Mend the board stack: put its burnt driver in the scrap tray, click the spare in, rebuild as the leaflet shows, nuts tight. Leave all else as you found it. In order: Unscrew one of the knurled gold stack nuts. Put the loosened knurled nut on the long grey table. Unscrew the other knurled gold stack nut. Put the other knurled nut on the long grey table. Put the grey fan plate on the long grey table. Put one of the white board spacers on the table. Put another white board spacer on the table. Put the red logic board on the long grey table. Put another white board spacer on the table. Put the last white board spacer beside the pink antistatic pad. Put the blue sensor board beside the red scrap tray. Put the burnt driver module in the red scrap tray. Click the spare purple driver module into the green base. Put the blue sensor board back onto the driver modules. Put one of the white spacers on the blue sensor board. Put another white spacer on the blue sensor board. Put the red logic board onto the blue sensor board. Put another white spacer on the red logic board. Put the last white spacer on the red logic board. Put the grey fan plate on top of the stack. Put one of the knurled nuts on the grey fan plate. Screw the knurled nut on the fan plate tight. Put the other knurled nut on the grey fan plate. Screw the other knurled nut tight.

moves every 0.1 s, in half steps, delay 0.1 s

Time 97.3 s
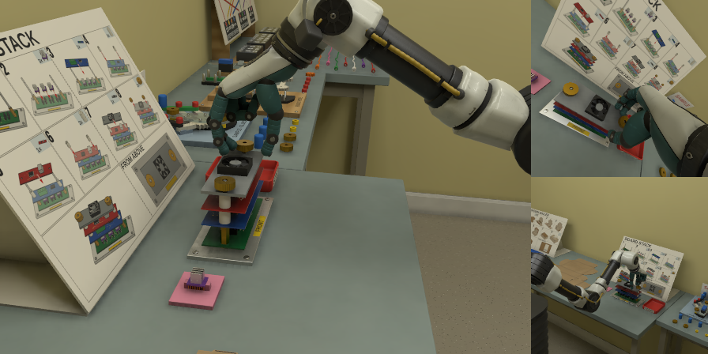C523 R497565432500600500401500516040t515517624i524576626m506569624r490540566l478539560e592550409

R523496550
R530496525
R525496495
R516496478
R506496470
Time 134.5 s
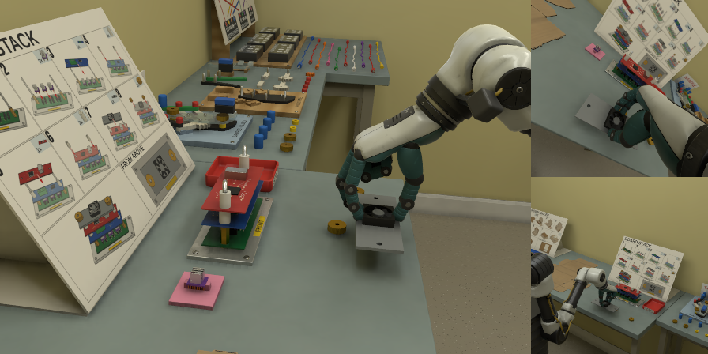C523 R542579408500600500401500516035t515520624i524570625m506570625r489542556l478541551e629574393

R502538498
R500526498
R502514498
R502508498
hold
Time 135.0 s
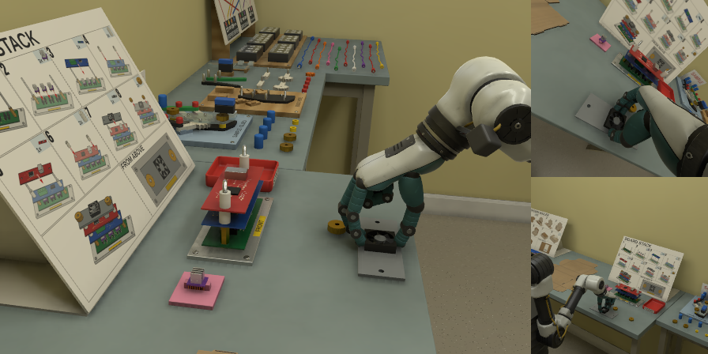C523 R543588408500600500401500516035t515520624i524570625m506570625r489542556l478541551e636575392

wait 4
R500498500
hold
hold
hold
Rt501509499i499495499m500496499
R502500498t500499500i500499500m500499500
R502498498t500498500i500502500m500502500
R502494498t500496500i500505500m500504500
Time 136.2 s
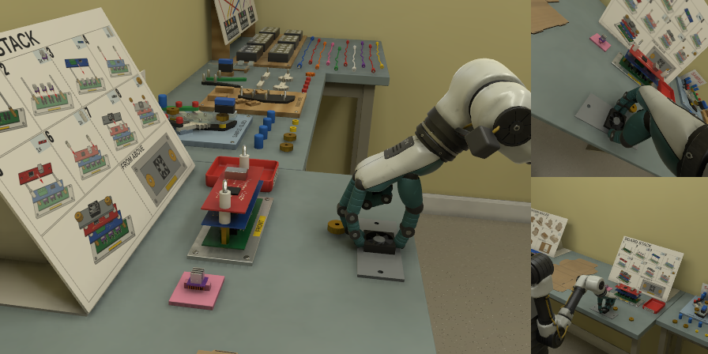C523 R542588408500600500401500516037t515518625i524570626m507570625r489542556l478541551e636575393

R502490498t500494500i500510500m500509500r500499502l500499501
R500482498m500508500r501497503l501498505
R500470498t500498500i500505500m500505500r500499506l500499504
R498462500i500501500r500499504l501498504
R484454510r500500503l501499505
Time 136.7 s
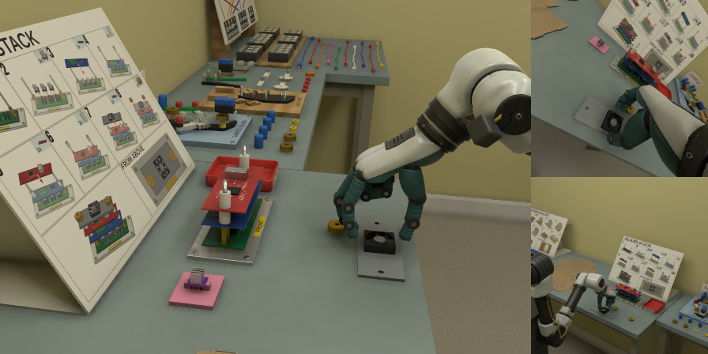C523 R542584408500600500401500516052t515513625i524580626m507579625r490540560l478540555e634575393

R464448522t500501500r500500502
R444446534r500500502l500501503
R431444541r500500502l500500501
R423444544r500500502l500500501
R422444547r500500502
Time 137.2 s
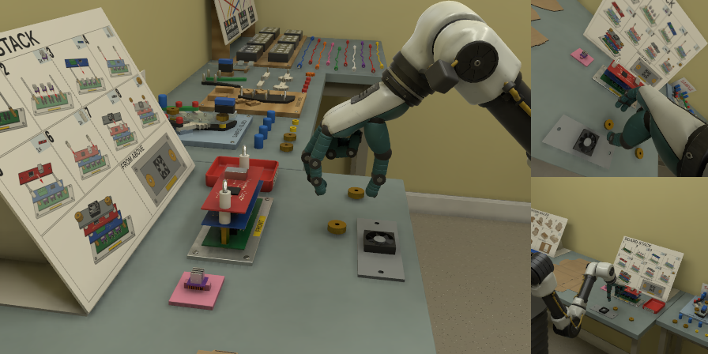C523 R529571416500600500401500516051t515514625i524580626m507579625r490540564l478539559e619570402

R422448549
R420454549
R416464550
R416476550
R424494546
